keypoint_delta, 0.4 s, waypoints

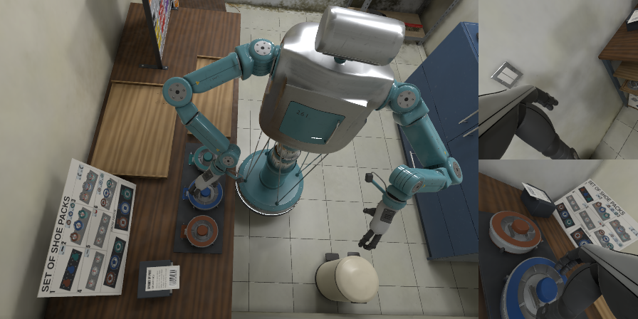R -34 1103 370, -2 100 -2, -88 -2 -47, 69, tips 15 4 125, 24 88 125, 7 88 125. L 502 906 190, 0 100 0, 27 0 96, 96, tips 15 12 123, 21 -106 124, 4 -106 125. Base. Camera 1176, 8 90 42, 100 -9 0

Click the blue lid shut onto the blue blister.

R540420498524501512477499486t500484498i500517499m500519500 L500500500 B500500500
